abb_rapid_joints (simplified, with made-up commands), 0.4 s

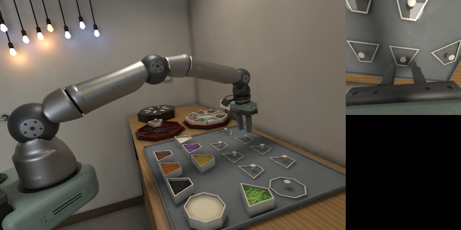R joints 29 70 -14 40 15 66 -10, 659 -406 884, 8 -4 -100, 48 88 0, 34. Torso joints 538. Camera -183 -610 1208, 80 54 -26, 53 -84 -12
MoveAbsJ [28.6,69.6,-14.3,40.1,15.1,66.5,-9.9], v10, fine, tool0;
g_MoveTo 34.3;
Set_torso [537.6];

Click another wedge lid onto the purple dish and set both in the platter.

MoveAbsJ [28.7,70.2,-14.3,40.2,15.1,65.7,-9.8], v10, fine, tool0;
